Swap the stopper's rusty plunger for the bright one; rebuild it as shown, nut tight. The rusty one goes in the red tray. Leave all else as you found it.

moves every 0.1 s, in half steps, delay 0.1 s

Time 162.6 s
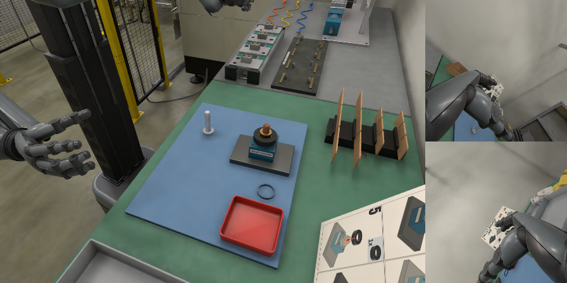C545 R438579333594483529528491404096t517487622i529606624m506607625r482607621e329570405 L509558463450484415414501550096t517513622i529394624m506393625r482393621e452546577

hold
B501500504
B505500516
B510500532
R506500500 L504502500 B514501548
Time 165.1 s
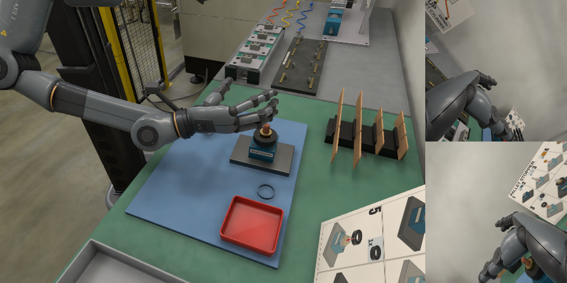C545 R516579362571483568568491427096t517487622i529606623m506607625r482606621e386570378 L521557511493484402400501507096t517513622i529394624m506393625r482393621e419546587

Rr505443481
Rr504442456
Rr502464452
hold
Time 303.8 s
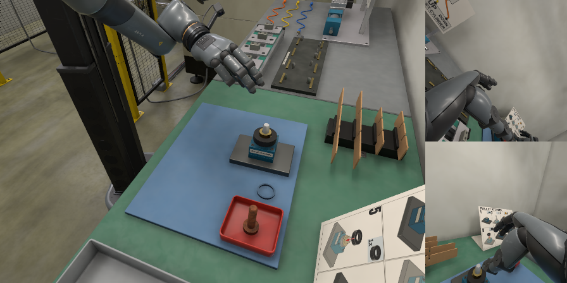C545 R515577367561574472518453414069t517504624i527589625m506590624r487540566e441506341 L521557511493484402400501507096t517513622i529394624m506393625r482393621e419546587

done
